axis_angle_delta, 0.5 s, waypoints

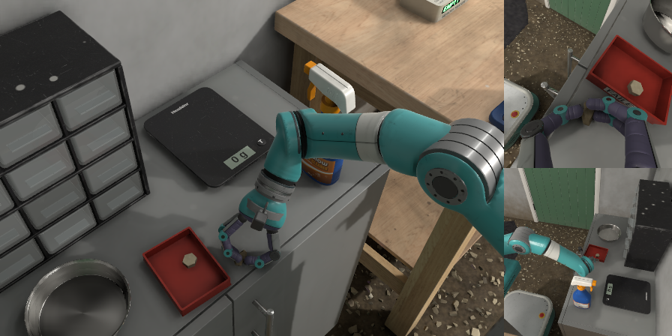R 248 -469 5, 65 13 -75, 46 -85 25, 7, tips 0 -13 108, 10 5 108, -10 12 109. Camera 533 -153 764, -44 -45 -77, -73 68 2

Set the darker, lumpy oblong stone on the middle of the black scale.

position: 0.0 -0.4 1.0; rotation: 0.03 -0.10 -0.99 2.3; gripper: 0.0; thumb: 0.0 0.5 -0.3; index: 0.0 -0.2 -0.1; middle: 0.0 -0.7 -0.2
